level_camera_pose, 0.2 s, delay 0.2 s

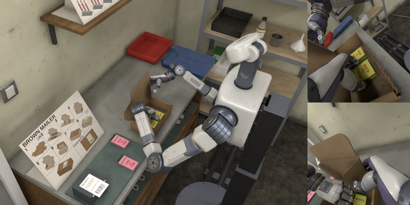R 35 1192 1327, -40 50 -77, -89 0 46, 28, tips 14 27 123, 21 70 125, 4 71 125, -13 68 122, -27 70 109. L 40 1317 1196, 0 100 1, -47 0 -88, 51, tips 16 -15 124, 21 -81 125, 4 -81 125, -13 -81 121, -27 -77 109. Base. Camera 1346, 4 69 72, 100 -5 0
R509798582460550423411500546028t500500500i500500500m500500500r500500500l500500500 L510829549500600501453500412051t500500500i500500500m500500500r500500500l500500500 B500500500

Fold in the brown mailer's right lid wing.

R507798582460550423412500547021t502504500i500496500m500497500r500496500l500497500 L510831549500600500453500412036t499479496i500511499m501508500r500501500
